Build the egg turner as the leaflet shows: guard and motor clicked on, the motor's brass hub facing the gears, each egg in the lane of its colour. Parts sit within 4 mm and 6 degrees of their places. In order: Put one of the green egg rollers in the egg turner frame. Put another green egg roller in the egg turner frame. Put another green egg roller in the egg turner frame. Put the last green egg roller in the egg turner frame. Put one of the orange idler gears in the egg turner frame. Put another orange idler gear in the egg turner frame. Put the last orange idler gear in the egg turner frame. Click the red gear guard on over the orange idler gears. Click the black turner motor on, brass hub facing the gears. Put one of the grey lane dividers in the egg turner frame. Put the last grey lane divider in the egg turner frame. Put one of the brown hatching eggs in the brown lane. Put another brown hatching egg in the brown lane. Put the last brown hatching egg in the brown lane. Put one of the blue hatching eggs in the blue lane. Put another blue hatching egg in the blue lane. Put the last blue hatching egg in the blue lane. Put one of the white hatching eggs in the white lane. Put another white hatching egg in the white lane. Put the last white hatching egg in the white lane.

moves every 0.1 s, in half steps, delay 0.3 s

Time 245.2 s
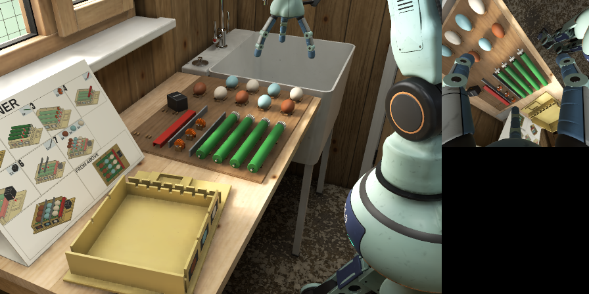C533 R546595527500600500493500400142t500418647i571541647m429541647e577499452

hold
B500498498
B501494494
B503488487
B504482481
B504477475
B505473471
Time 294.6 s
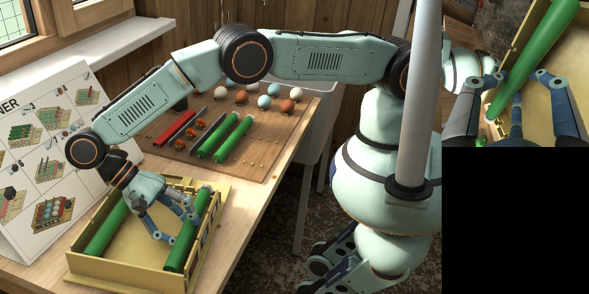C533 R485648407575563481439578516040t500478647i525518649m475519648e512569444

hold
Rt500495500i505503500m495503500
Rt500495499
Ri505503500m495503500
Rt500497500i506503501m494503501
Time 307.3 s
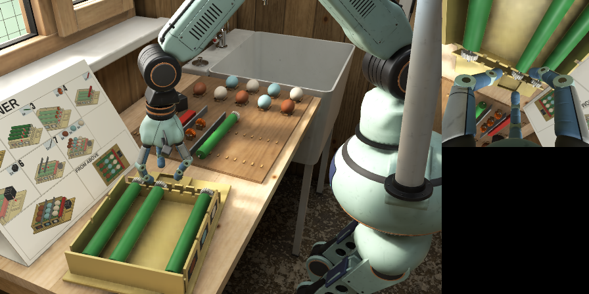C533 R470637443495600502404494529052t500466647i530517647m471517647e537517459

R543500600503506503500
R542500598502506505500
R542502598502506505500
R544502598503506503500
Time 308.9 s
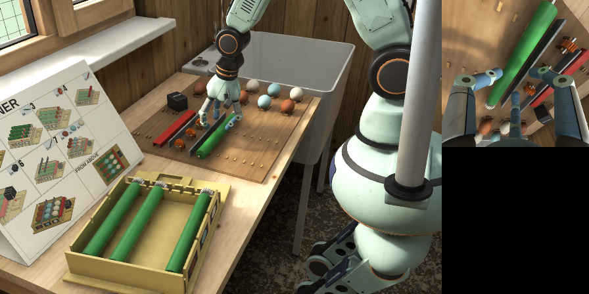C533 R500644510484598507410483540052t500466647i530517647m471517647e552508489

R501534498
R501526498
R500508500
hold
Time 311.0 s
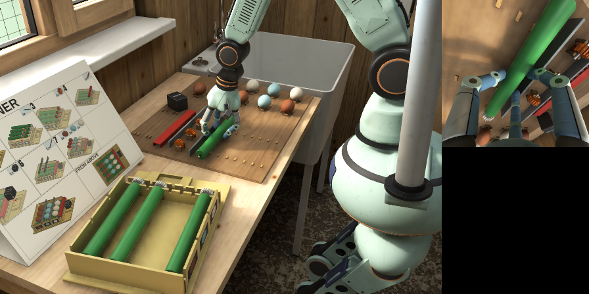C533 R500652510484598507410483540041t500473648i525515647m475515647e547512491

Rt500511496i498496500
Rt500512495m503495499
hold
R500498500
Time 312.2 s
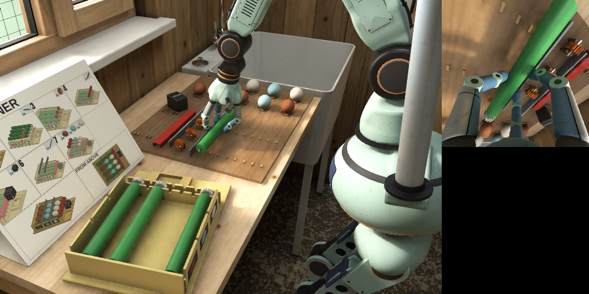C533 R501646510484598507410482540040t500477647i525518649m475518648e551509489

R491490471501498498500
R483480441499496497500
R475480415499496497500
R473488403498496495500
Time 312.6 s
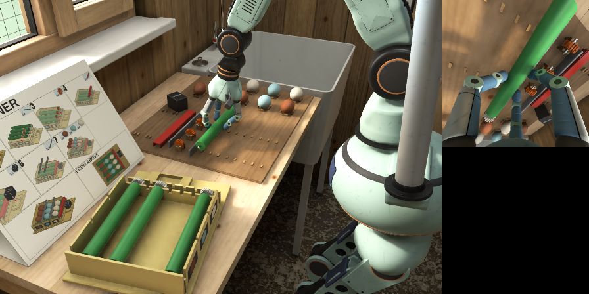C533 R501644510484598507410483540040t500477647i525518649m475518648e552508489

R470492400498494495500
R470494400498494495500
R469494396496494494500
R470496398496494494500
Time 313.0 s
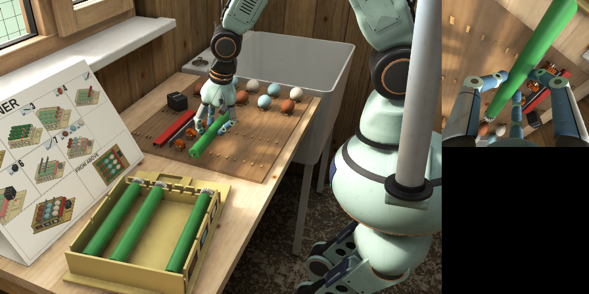C533 R496641493486599506409485538040t500477647i525518649m475518648e552506481

R470496398497494497500
R470496398497494497500
R470496398495496496500
R470496398496496494500
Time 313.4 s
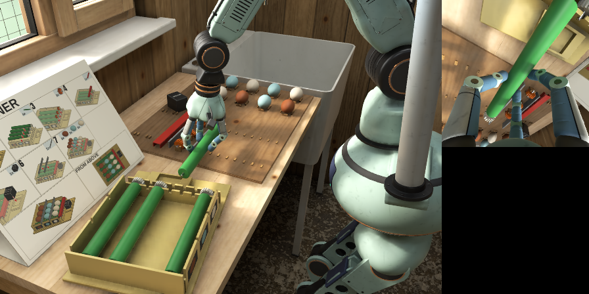C533 R489640472490599504406490534040t500477647i525518649m475518648e548508472

R472496401498494495500
R470496400497494497500
R468496398497494497500
R470498400495494496500
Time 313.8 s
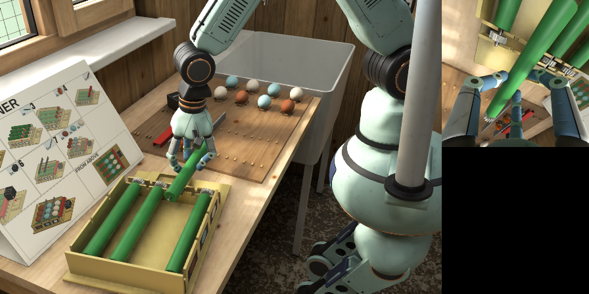C533 R483639449494600502405493531040t500477647i525518649m475518648e544512463

R472502405495494496500
R474506412497496497500
R479512429499496497500
R485516452499498497500
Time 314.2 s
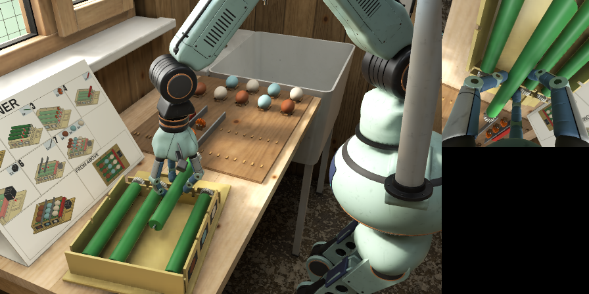C533 R477638427497600500404497527040t500477647i525518649m475518648e538517453

R492512474
hold
R500500500497498501500
hold
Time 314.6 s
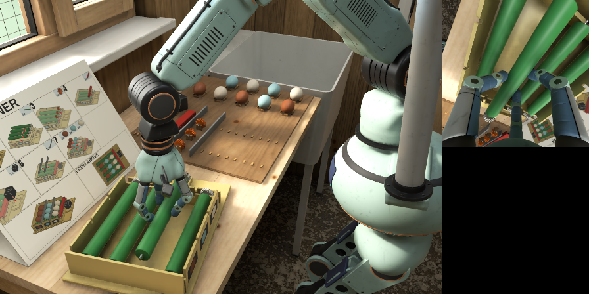C533 R472641412500600500403500524040t500477647i525518649m475518648e534525444

hold
hold
R500516500
R500532500
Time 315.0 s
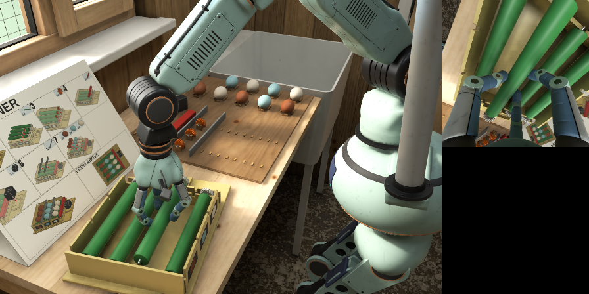C533 R472641411499600499403500523040t500477647i525518649m475518648e533526444

R500534500
R500526500
R500512500
R502504501
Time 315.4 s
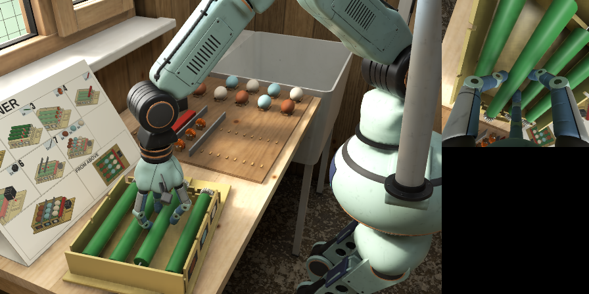C533 R472645411499600498403500523040t500477647i525518649m475518648e532527443

hold
hold
Rt500494500i505503500m495503500
Rt500496499
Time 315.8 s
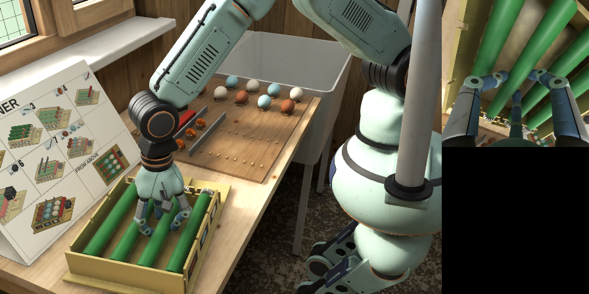C533 R472648411499600498403500523040t500477647i525518649m475518648e531529443

Rt500496499
Rt500496500i505502500m495502500
Rt500498500i504500499m496500499
Ri504500499m496500499
Ri504500499m496500499
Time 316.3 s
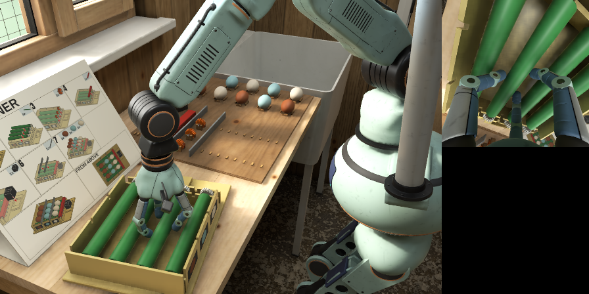C533 R472648411499600498403500523049t500473646i529521649m471520648e531529443

Rt500501500i503500499
hold
hold
R499474502500502500500i494496499m506496499
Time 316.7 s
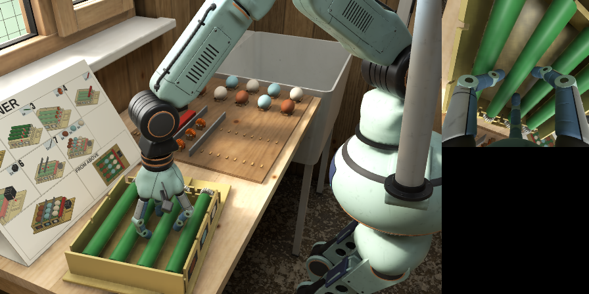C533 R472648411499600498403500523056t500471646i534521648m466520647e531529443

R499452508500506500500i498498499m503498499
R500456530500518500500t500504499i493496498m507496498
R502476554501530498500t500500501i496498500m504498500
R501486564501536498500t500499501m503498501
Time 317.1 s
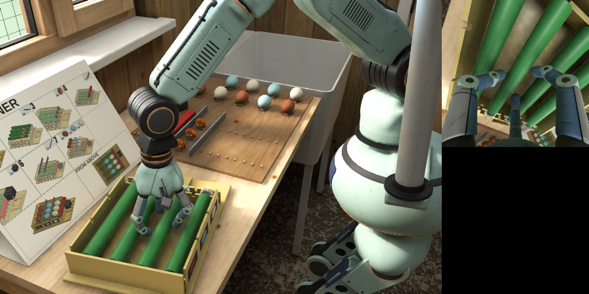C533 R472644411499600498403500524053t500472646i533519647m467519647e532528443

R503492565500538500500i497499501m503498501
R503496565502538501500i497498501m504498501
R501496564502538501500i496498500m503498500
R501496564501538498500t500504498i496497498m505497498
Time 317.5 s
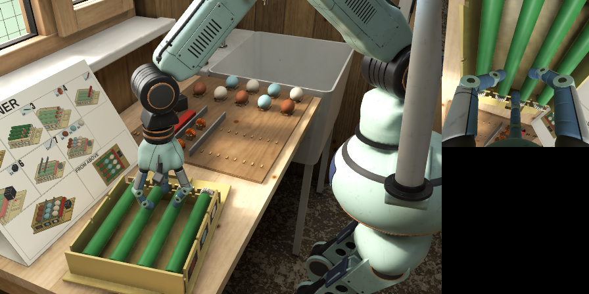C533 R472639422499600499411500545046t500472647i529517646m472516647e534522449

R503496565501538498500t500500499i498499500m501499500
R503498565500538500500t500499500
R503498565500538500500
R503496565502536501500
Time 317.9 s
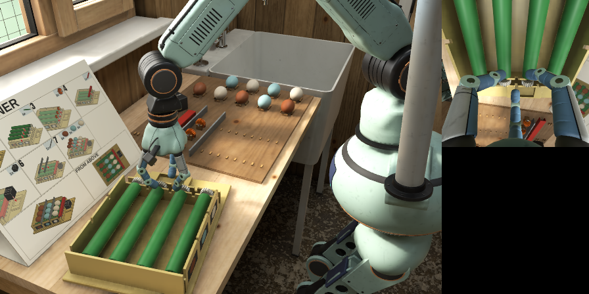C533 R472638436499600499427500569038t500474646i524514646m477514646e536519456

R501496564503536499500
R503498565501538498500
R503498565500538500500
R502496566502538501500
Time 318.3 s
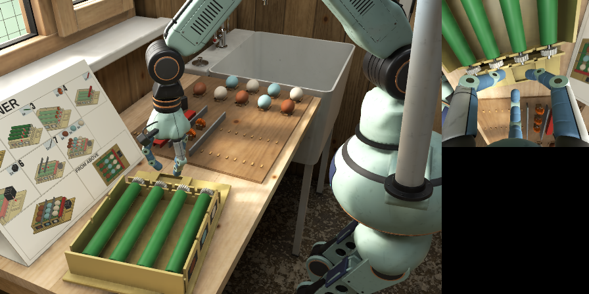C533 R473638450499600500449500586040t500472646i524514647m476514647e537517463

R503496565502538501500
R503498565501538498500
R503498565501538498500
R501498564500538500500
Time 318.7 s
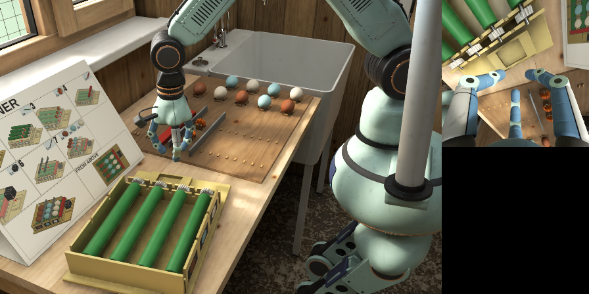C533 R473637464499600500476500597040t500472646i524514647m476514647e538516469

R503498565500538500500
R503500565502538501500
R501502564502536501500
R500508559500534500500
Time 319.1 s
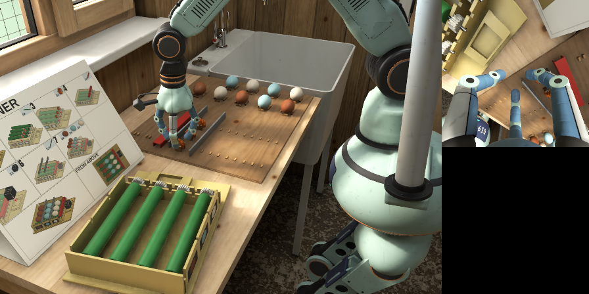C533 R474637478499600500505500600040t500472646i524514647m476514647e539516475

R502516554501532498500
R502526541501526498500
R501532528502518501500
R501524515
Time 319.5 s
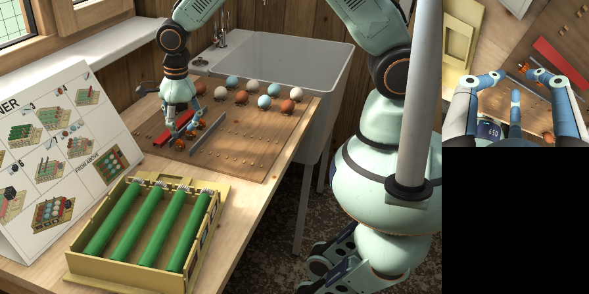C533 R474638492500600500531500595040t500472646i524514647m476514647e539516481

R501510504500502500500
hold
R500500500
hold
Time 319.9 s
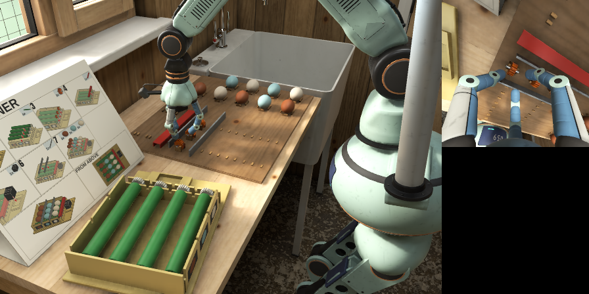C533 R475643497500600500542500591040t500472646i524514647m476514647e536520484

hold
Ri497498501m503498501
hold
Ri497498501m503498501
Ri497498501m503498501
Ri497498500m504498500
Ri496498500m505498500
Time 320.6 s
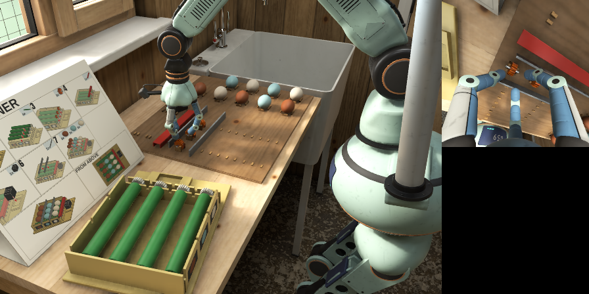C533 R475643497500600500542500591037t500472646i522513648m478513648e536520485

Ri495497499m505497499
Ri495497499m505497499
Ri495497499m505497498
Ri496498499m504498499
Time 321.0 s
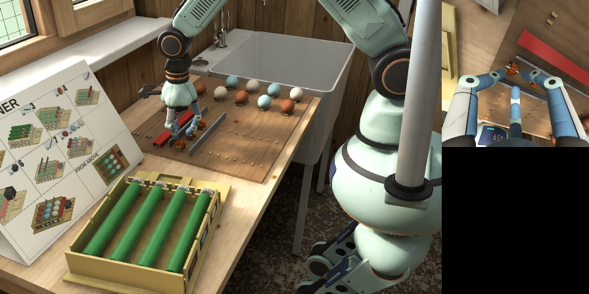C533 R475643497500600500542500591030t500472646i518511648m482510648e536520485

hold
hold
R500512500
R498526499
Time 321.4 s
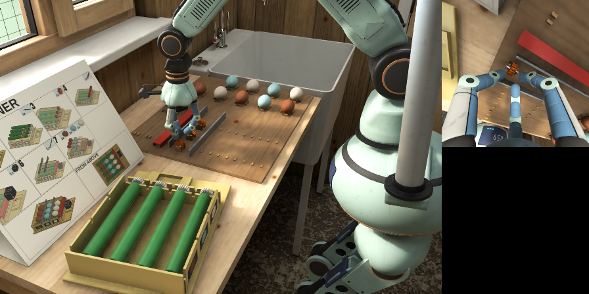C533 R475643497500600500542500591022t500472646i513508647m487507647e536520485

R498528499
R500520500
R500510500
R500504500
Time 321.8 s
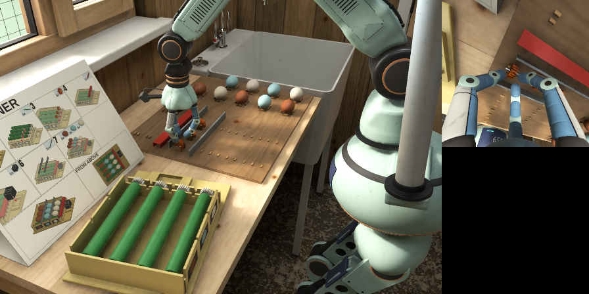C533 R475647497500600500542500591021t500472646i512507647m488507647e535521485

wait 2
Rt500505500i495497500m505497500
hold
Rt500505500i495497500m505497500
Rt500505500i495497499m505497499
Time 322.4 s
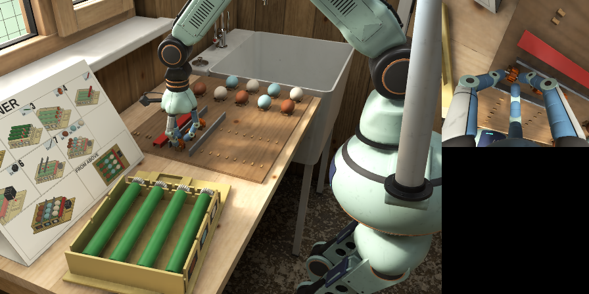C533 R474649497500600500542500591021t500472646i512507647m488507647e533523485

Rt500505500
Rt500505500i496498499
Rt500502499i496498498m504498498
Rt500505497i492496495m508495495
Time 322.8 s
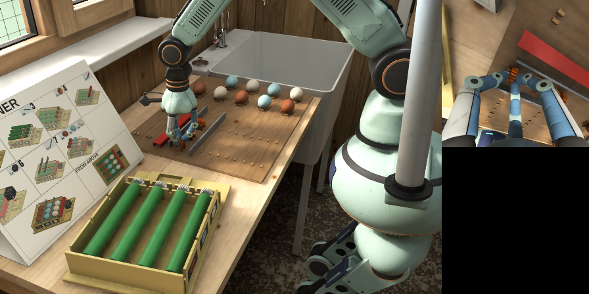C533 R474649497500600500542500591009t500478646i507504647m493504647e533523485

Rm509495495
Rt500505498i491495495m509495495
hold
hold
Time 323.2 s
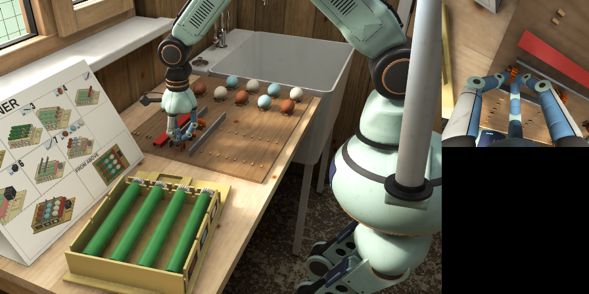C533 R474648497500600500542500591005t500481646i506503647m494503647e533523485

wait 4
R500496500
R500488500
R500480500
R500472500t500503499i491497495m510497495
R500474500
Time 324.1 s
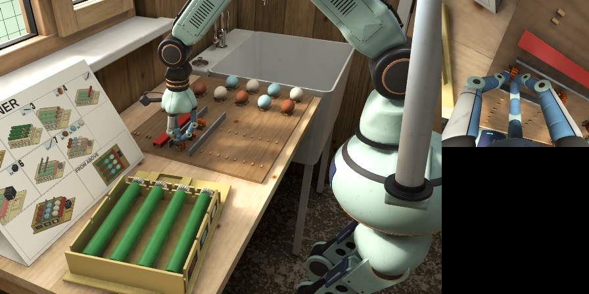C533 R474648497500600500542500591004t500482646i506502647m494502647e533522485

R500486500
hold
hold
hold
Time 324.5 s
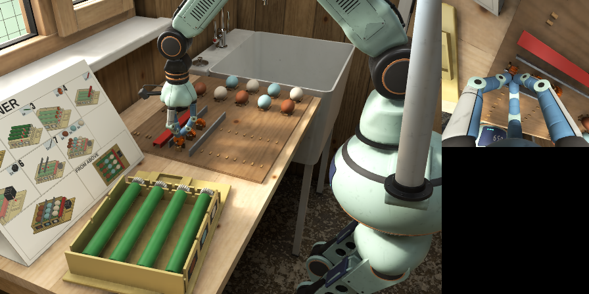C533 R474643497500600500542500591002t500484645i506501646m494500647e536520484

R500514500
R499528502
R501522503
hold
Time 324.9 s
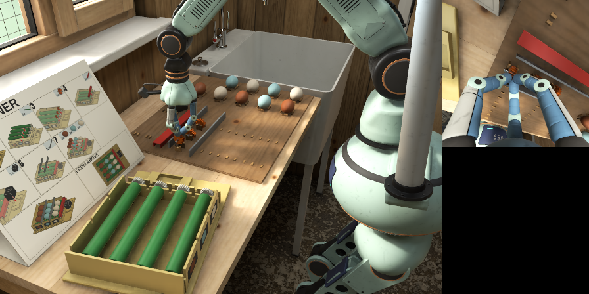C533 R474643497500600500542500591002t500484645i506501646m494500647e536520484

R500500500
hold
hold
hold
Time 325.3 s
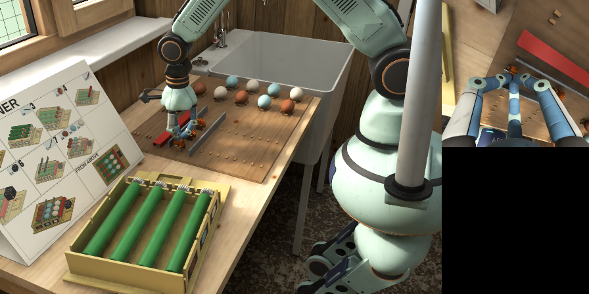C533 R475646498500600500542500591002t500484645i506501646m494500647e534522485

R500504500
R500508500
R500508500
hold
hold
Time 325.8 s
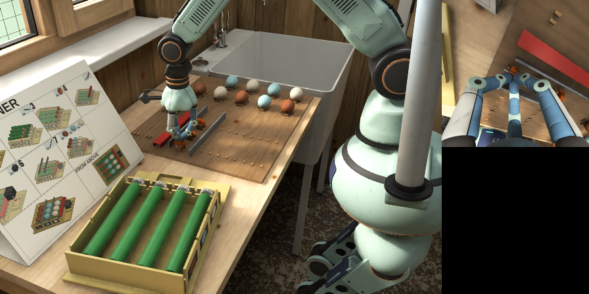C533 R474647497500600500542500591002t500484645i506501646m494500647e534522485

Rt500498499i501504500m499503500
hold
Rt500497499m499503500
Rt500495501i501502500m499502500
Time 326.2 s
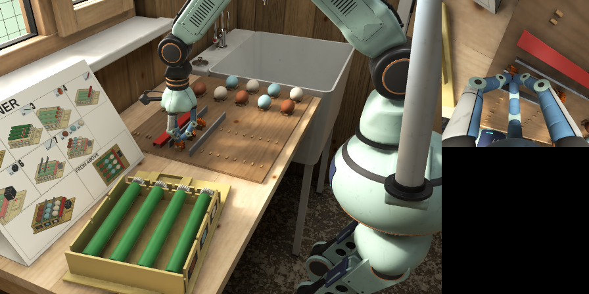C533 R474648497500600500542500591002t500484645i506500646m494500647e534522485

Rt500494502i502502500m498502500
Rt500493502
Rt500494501i502501500
Rt500495501i502501500m498501500
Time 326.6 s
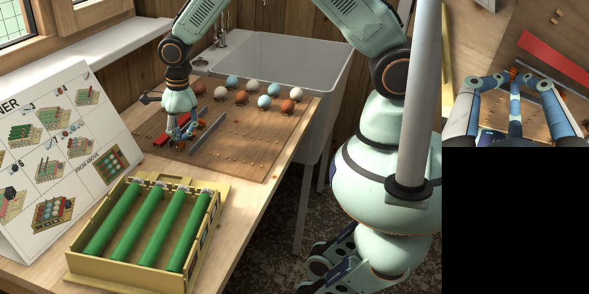C533 R474648497500600500542500591009t500480645i508504646m492504647e534522485

Ri502501500m498501500
Ri502501500m498501500
Rm498501500
hold
Rm499501500
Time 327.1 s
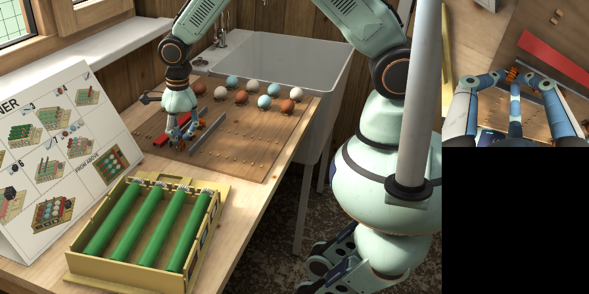C533 R474648497500600500542500591019t500472647i511506646m490506647e534522485

R501504498
R499508496
R499508496
hold
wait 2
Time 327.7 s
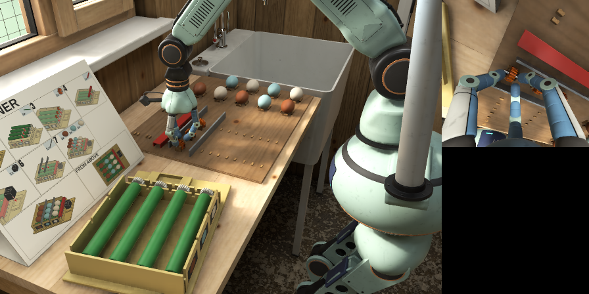C533 R474649497500600500542500591021t500472647i512507646m488507647e533523485

Rt500502501i498499500m502499500
hold
Rt500502501i498499500m502499500
Rt500502501i498499500m503499500
Rt500502501i498499500m503498500
Rt500503501i497499500m503498499
